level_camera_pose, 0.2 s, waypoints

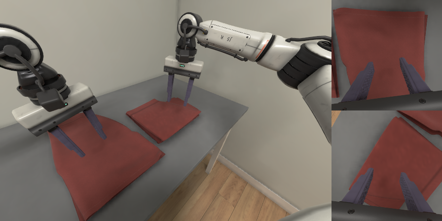R 50 272 429, -9 100 1, -94 -8 34, 61. L -221 292 223, 7 100 6, -58 9 -81, 59. Base. Head -20 37. Camera 1182, 0 60 80, 100 0 0
R512568357491600501406492534061 L445573306507600506442509419059 B500500500 E500500

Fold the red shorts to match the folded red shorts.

R507569356490600500408491538061 L441573306508599507456510411059
